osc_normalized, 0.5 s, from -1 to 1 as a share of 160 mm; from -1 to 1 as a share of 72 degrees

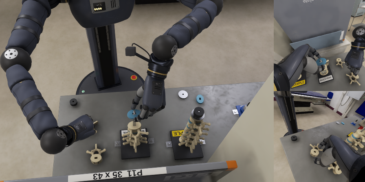R 552 -231 76, -34 -12 -93, -34 94 0, 25, tips 15 19 124, 15 75 125, 6 43 74, -10 40 66, -22 39 60. L 647 -47 239, -8 -45 -89, -99 17 0, 16, tips 16 -25 125, 15 -68 125, 7 -44 67, -10 -41 61, -21 -40 55. Base. Camera 1014 -174 926, -53 19 -82, 33 94 1

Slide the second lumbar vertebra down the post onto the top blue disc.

[0.000, 0.000, 0.000, 0.000, 0.000, 0.000, 0.49, 0.000, 0.000, 0.000, 0.000, 0.000, 0.000, 0.000, 0.000, 0.000, 0.000, 0.000, 0.000, 0.000, 0.000, 0.000, 0.001, -0.002, -0.072, 0.000, 0.000, 0.000, 0.97, 0.000, 0.000, 0.000, 0.000, 0.000, 0.000, 0.000, 0.000, 0.000, 0.000, 0.000, 0.000, 0.000, 0.000, 0.000, 0.000, 0.000, 0.000]
